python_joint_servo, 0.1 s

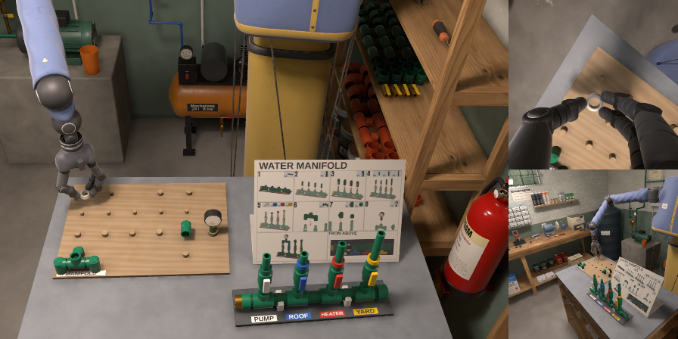R joints 84 71 -117 99 -57 -7 -13, 607 -592 890, 0 1 -100, -64 77 1, 21, tips 0 -22 176, 15 21 177, -15 21 178. Torso joints 920. Base. Camera 1747 -44 2092, -73 -3 -68, -8 100 5
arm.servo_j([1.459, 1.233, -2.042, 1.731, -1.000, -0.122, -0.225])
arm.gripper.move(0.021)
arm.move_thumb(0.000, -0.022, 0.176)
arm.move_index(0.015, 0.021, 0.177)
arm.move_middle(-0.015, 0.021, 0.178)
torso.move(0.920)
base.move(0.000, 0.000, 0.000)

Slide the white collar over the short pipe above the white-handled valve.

arm.servo_j([1.476, 1.232, -2.053, 1.734, -1.008, -0.116, -0.221])
arm.gripper.move(0.006)
arm.move_thumb(0.000, -0.015, 0.174)
arm.move_index(0.015, 0.016, 0.176)
arm.move_middle(-0.015, 0.016, 0.176)
